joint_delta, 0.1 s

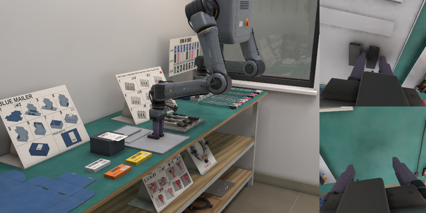R joints -30 -8 14 125 -3 -95 -13, 250 -300 911, 0 0 -100, 0 -100 0, 94. L joints -28 7 7 110 -53 -78 48, 237 259 828, 0 0 -100, -1 -100 0, 35. Torso joints 587. Base. Camera -739 2018 1476, 47 -85 -25, -87 -49 1

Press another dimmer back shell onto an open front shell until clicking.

L500515486491514513504465 B500500500
